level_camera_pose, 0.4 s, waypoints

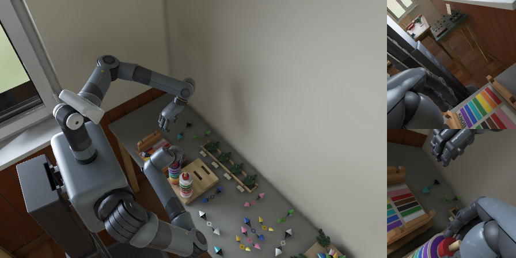R -99 1282 824, -1 100 0, 42 0 91, 24, tips 15 26 123, 25 66 124, 6 67 125, -14 61 121. L -124 1239 1022, 0 100 0, 78 0 62, 44, tips 16 -17 123, 26 -77 124, 6 -77 125, -15 -77 121. Camera 1479, 0 78 62, 100 1 0
R475820456499600500542500591024t500500500i500500500m500500500r500500500 L469810505500600500578500562044t500500500i500500500m500500500r500500500

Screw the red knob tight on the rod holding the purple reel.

R475822456500600499584500555009t506524492i499486496m500491497 L469810506
